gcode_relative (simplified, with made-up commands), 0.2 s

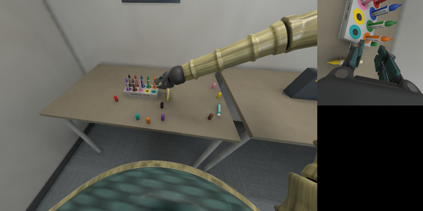R 721 81 107, 63 41 -66, 73 -2 68, 38. Base. Camera 130 11 518, 68 10 -72, 14 -99 0

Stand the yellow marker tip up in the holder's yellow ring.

G91 G1 X-1.5 Y-9.1 Z-0.3 A-14.6 B-3.4 C9.8 S37.9
